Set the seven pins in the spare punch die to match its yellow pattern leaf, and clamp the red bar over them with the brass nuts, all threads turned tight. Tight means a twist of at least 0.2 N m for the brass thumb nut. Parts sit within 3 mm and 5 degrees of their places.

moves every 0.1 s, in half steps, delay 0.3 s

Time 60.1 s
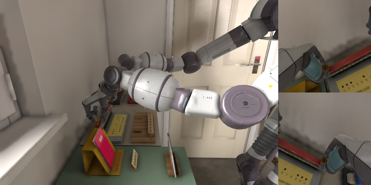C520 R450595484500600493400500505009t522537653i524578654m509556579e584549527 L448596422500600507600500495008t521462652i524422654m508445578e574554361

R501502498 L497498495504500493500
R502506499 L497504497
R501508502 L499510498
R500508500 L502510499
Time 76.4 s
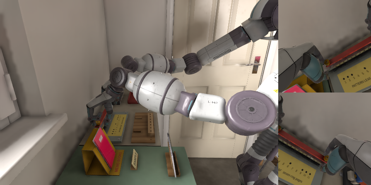C520 R454598484499600500400499503020t522533653i523592656m509554593e586551530 L452599423499600500600501497020t520467653i521408656m509446593e575556361

R473498435i500499500 L473500437i500500501
R507500424i500501500 L507502426i500499500
R541500442t509504500 L536504439t491495499i500499500
R555498471t512509500i500501500e534528535 L551500474t490491499
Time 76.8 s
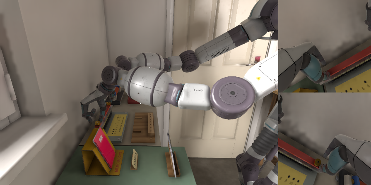C520 R445598486501600500400501504019t514529653i523583654m509554593e580546522 L443598425500600501600500495020t530472654i523417655m509446593e570551367

R548500525t504504500 L548500527t498497500
R531502562t500501500 L531500562e505508517
R493500570 L494500572t502501500e481486544
R463504565t498499500i498493499 L465502565i501510499
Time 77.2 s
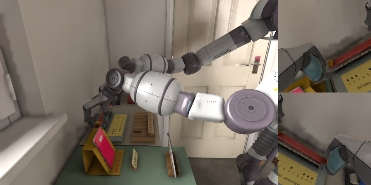C520 R454598479500600501400500504016t523533653i523584655m509554593e585551527 L452599417499600501600501496016t520467653i523416655m509446593e577558357

R450506523i499490499 L450502523i502512499
R448498474i500497500 L446496475i500503500
R473496437i500499500 L471498437
R504498427502498501500i500501500 L504504429500498500500i499499500
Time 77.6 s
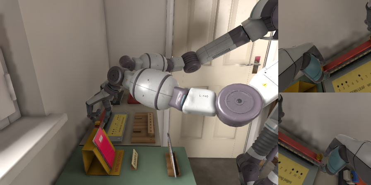C520 R449599490500600499400500504016t521532653i523584655m509554593e583548528 L447599429500600500600500495016t522468653i523417655m509446593e571553368

R523498453501486502500t509503500 L520504451500486500500t491495499i500499500
R525496483499472502500t515507501 L522500490501474502500t489490499
R515500517498468501500t509507500 L518502522500468500500t496496500
R508506529498466501500t501502500 L512506532498466501500t499499500
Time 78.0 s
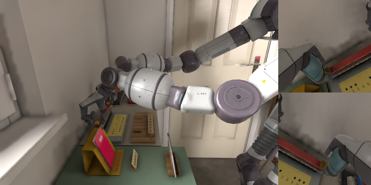C520 R448598480500600500400500499021t517528653i523583655m509554593e581548522 L446599418500600500600500500019t524471654i523417655m509446593e573553363

R503502520498466501500t498500500 L505502526498466501500t501501500
R502500508500468500500t497499500 L502500508498468501500
R499498496500480500500 L501500498500480500500
hold
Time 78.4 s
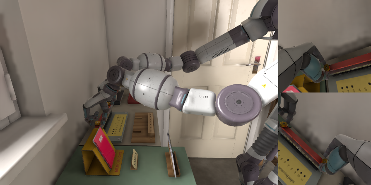C520 R450599483500600500403500475015t523533653i523584655m509554593e582547528 L448599422499600500597500524015t521467653i523417655m509446593e574556369

hold
hold
hold
hold
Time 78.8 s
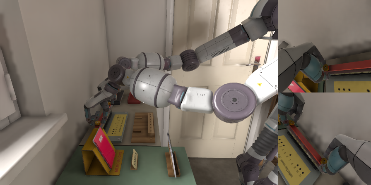C520 R450599483500600500406500466016t522532653i523584655m509554593e582546528 L448599421499600501594500533016t521468653i523417655m509446593e573556371

L500500500
R501500498
L499500502
hold
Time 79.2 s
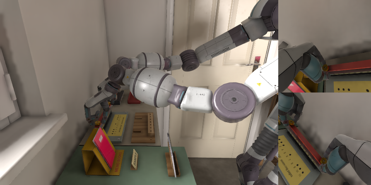C520 R450599483500600500406500466016t522532653i523584655m509554593e582546528 L448599422499600500595501533016t521468653i523417655m509446593e573556371

hold
hold
R500502500t499504500i500497500 L501500498t500496500i500503500
Rt500508500i501493500 L503498497t500493500i501507500
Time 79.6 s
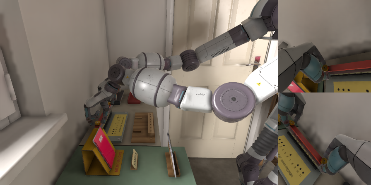C520 R450598483500600500406500466016t522532653i523584655m509554593e582546528 L448599422499600500595500533016t521468653i523417655m509446593e573555372

R502502499500502500500i501490500 Lt500490500i501510500
R500500500t500503499i500498499 L500500500499502498500t500497499i500503499
R500500500500502500500t501511497i501492497m500500497 Lt501491497i502511496m500500497e496494493
R500502500500502500500t502521493i503483493m500499496 L500502500500502500500t502482493i503520492m500501496
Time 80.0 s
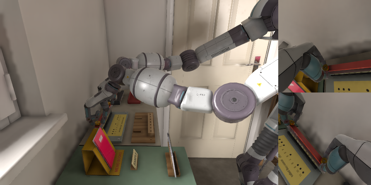C520 R450599483500600500406500467010t521536654i523579655m509554593e582546528 L449599422499600500595501533008t521462653i523420655m509446593e573556371

R500500500500502500500t503526491i504477492 Lt502477492i504525491
R498498501500504500500i504478492m500500496e499494502 L502498499500504500500m500500496
R498498501500514500500t504526491i504477492m500500496e501496502 L500498500500514500500t502477492m500500496
R499498502500522500500m500500496 L500498500500522500500m500500496
